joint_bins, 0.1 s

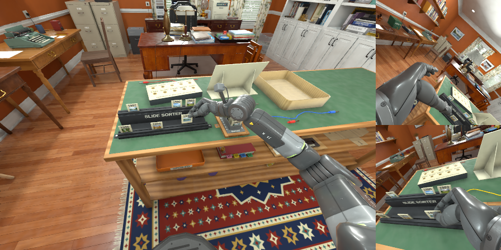R joints 56 44 -43 102 -120 50 -109, 578 -118 90, 10 78 -62, 99 -16 -4, 0, tips 15 38 124, 17 52 125, 6 43 68, -10 40 61, -21 40 54. L joints 9 50 68 143 81 -86 97, 325 370 336, 71 -67 -20, -69 -73 0, 96, tips 15 12 123, 21 -106 124, 4 -106 125, -13 -107 122, -28 -104 102. Torso joints 192. Base. Head -10 37. Camera 128 -15 481, 69 -14 -71, -18 -98 2

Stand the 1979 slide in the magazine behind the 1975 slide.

129 135 131 126 139 128 120 1 128 128 128 128 128 128 128 128 128 128 128 128 128 128 128 128 128 128 128 128 128 128 255 128 128 128 128 128 128 128 128 128 128 128 128 128 128 128 128 128 128 128 128 128
